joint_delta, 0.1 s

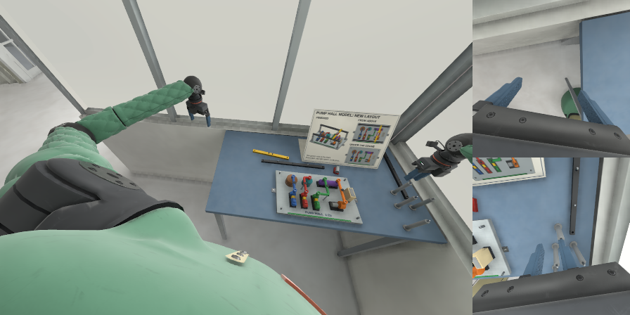R joints 79 56 -95 85 85 -75 1, 841 -456 143, -1 1 -100, 50 -87 -1, 29. L joints 19 68 -21 105 70 -94 22, 659 589 170, 0 0 -100, 0 -100 0, 110. Torso joints 800. Base. Camera 129 39 753, 54 31 -78, 50 -86 0

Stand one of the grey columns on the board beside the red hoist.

R496499504477500502479500 B500500500
